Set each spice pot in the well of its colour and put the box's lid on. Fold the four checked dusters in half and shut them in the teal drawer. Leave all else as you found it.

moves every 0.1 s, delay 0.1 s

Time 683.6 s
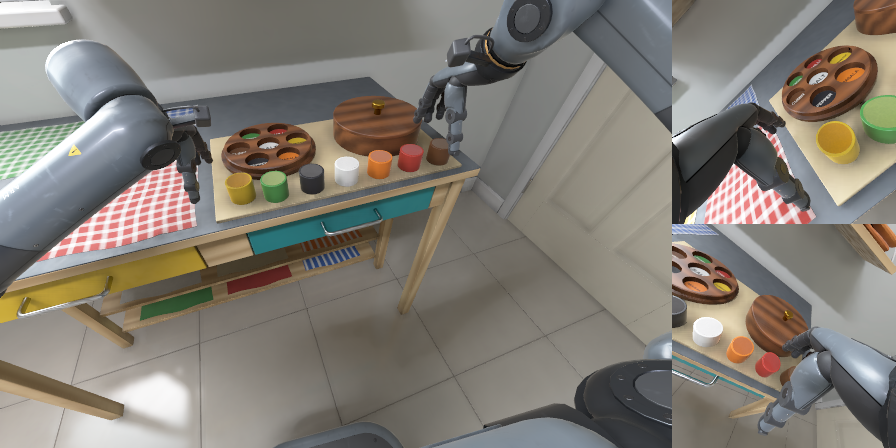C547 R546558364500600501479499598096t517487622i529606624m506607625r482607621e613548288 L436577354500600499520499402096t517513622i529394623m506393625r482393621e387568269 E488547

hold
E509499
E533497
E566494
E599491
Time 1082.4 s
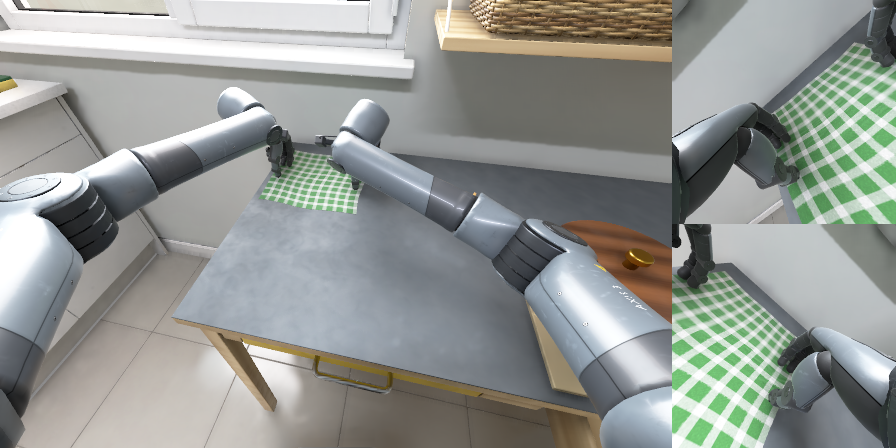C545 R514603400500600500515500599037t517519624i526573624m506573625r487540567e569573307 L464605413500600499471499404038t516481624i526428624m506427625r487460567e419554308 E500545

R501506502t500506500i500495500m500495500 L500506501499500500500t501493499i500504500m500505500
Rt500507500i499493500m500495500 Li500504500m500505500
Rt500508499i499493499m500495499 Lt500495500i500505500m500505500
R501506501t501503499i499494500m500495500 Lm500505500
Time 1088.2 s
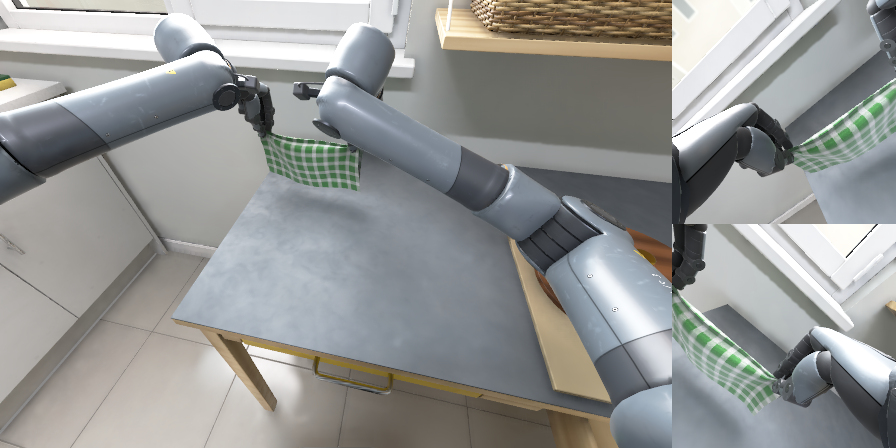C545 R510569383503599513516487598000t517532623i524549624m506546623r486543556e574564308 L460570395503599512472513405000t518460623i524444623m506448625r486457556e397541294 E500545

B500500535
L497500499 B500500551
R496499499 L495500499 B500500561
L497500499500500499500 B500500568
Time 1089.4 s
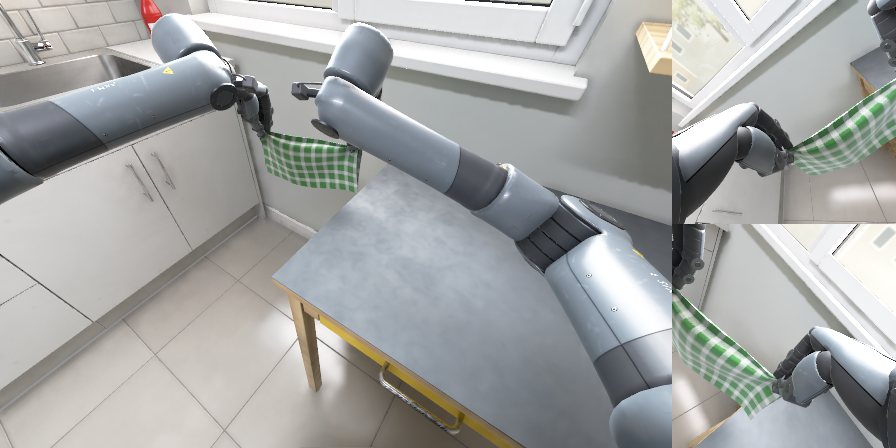C545 R510569384503599513516487598000t517532623i524549624m506545623r486543556e574564308 L460570395504599512472513405000t518460623i524444623m506448625r486457556e397541294 E500545

Rt504532486 B481500498
B472500500
B464500500
B457500500
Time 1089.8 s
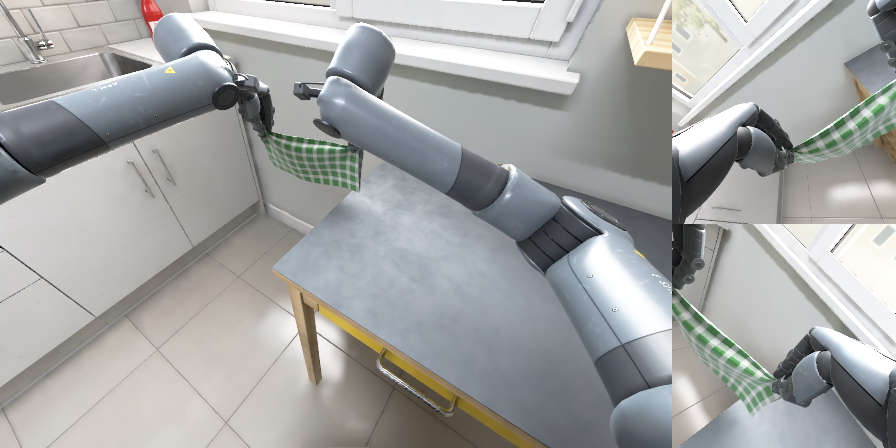C545 R510569383503599513516487598000t517532623i524549624m506545623r486543556e574564307 L460570395504599512472513405000t518460623i524444623m506448625r486457556e397541294 E500545

B449500500
R500499498 B443500500
B439500499
B434500499
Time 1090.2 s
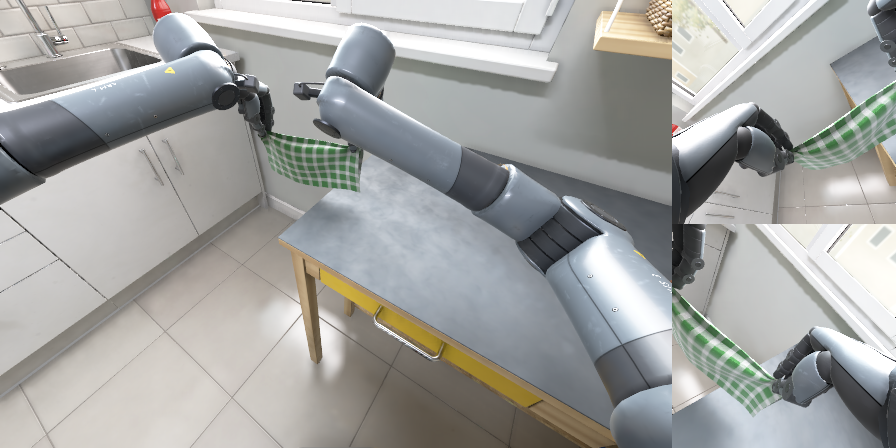C545 R510569383503599513516487598000t517532623i524549624m506545623r486543556e574564307 L460570395504599512472513405000t518460623i524444623m506448625r486457556e397541294 E500545

B432500499
L500500500 B430500500
B432500500
B432500500
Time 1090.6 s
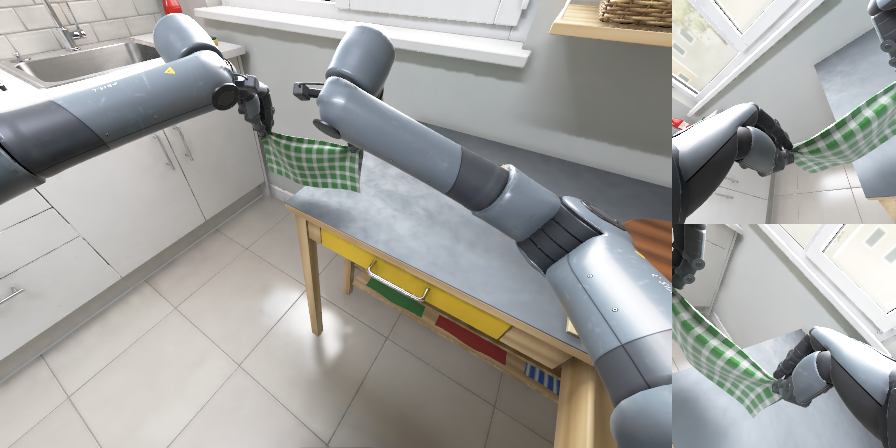C545 R510569383503599513516487598000t517532623i524549624m506545623r486543556e574564308 L460570395504599512472513405000t518460623i524444623m506448625r486457556e397541294 E500545

B434500499
B437500499
B441500499
B448500499
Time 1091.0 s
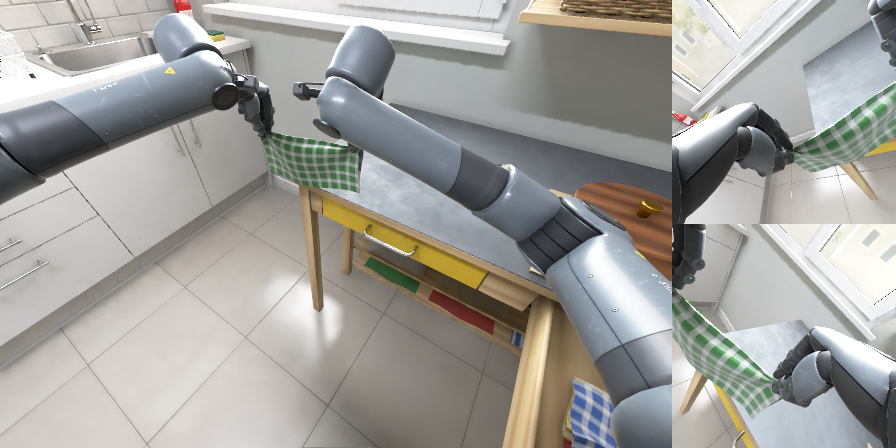C545 R510569383503599513516487598000t517532623i524549624m506545623r486543556e574564308 L460570395504599512472513405000t518459623i524444623m506448625r486457556e397541294 E500545

B455500500
B462500500
B469500500
B478500500
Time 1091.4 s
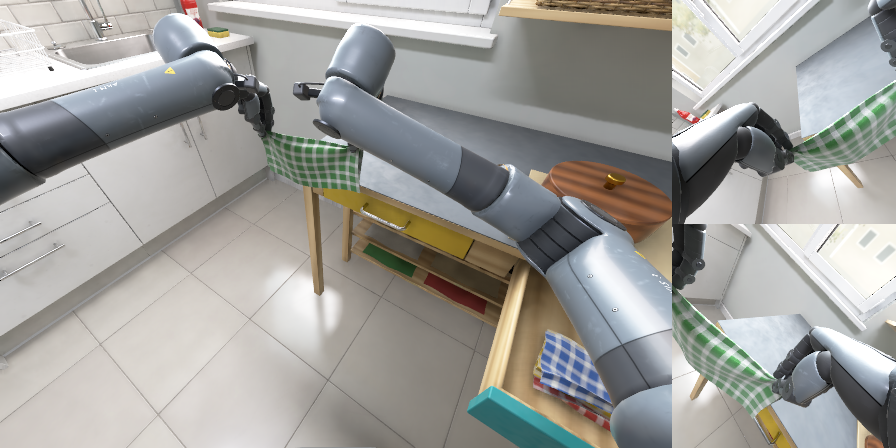C545 R510569383503599513516487598000t517532623i524549624m506545623r486543556e574564308 L460570395504599513472513405000t518459623i524444623m506449625r486457556e397541295 E500545

B487500500
B495500499
B500500492
B501500481
